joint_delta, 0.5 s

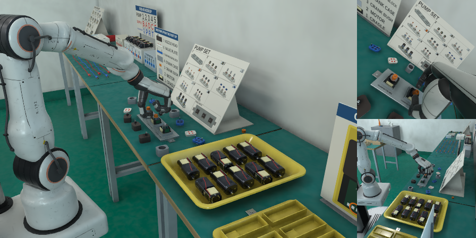R joints -21 -5 122 -47 43 49, 561 131 43, 0 0 -100, 97 -25 0, 11, tips 24 43 155, 25 90 157, 9 62 104, -14 57 93, -30 55 83. Torso joints 308. Base. Camera -145 -846 585, 59 69 -42, 76 -65 -2

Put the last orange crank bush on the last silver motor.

R516484480530523439499t500501500i500500501m500500501r500500500l500501502 B500500500
